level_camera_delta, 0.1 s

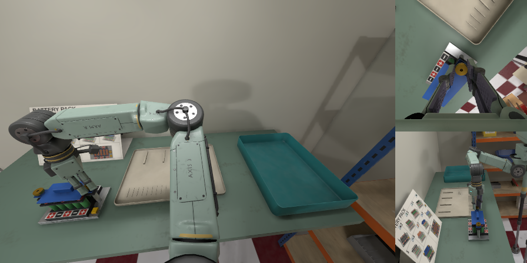R -394 431 279, -1 100 0, 66 1 -75, 24. Base. Camera 560, 0 58 81, 100 0 0

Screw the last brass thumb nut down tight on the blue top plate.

R501500499500455499510 B500500500
